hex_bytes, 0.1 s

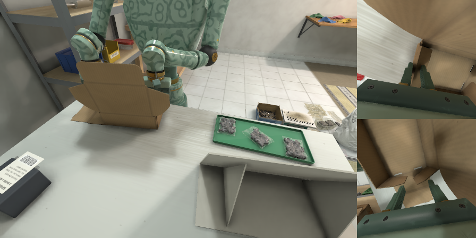R -326 388 579, -1 99 -12, -16 -12 -98, 60. L -83 413 548, -1 99 -13, -100 0 9, 20. Base. Camera 1297, 1 66 75, 100 -1 0

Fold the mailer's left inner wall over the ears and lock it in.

80080080080080080074384D81983D8068367F2D24800800800
